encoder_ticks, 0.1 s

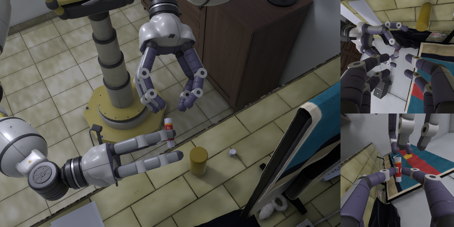R joints 76 17 -67 52 -21 55 120, 949 70 246, 7 99 8, 42 -10 90, 14, tips 30 -16 234, 29 23 234, -29 102 236, -29 -104 234. L joints 96 35 -75 113 -137 75 171, 866 105 323, 88 -23 -42, 13 96 -25, 51, tips 29 38 234, 29 -38 235, -29 -37 235, -29 38 234. Torso joints 568. Camera 1326 -27 1003, -53 14 -84, 32 95 -4
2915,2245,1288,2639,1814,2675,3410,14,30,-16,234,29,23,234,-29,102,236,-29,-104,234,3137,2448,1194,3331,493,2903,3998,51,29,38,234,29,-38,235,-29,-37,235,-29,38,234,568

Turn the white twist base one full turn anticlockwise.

2915,2245,1287,2639,1814,2675,3410,0,29,15,217,29,-22,210,-29,102,235,-29,-104,234,3129,2444,1200,3329,485,2907,4003,49,29,36,234,29,-35,234,-29,-35,234,-29,36,234,568
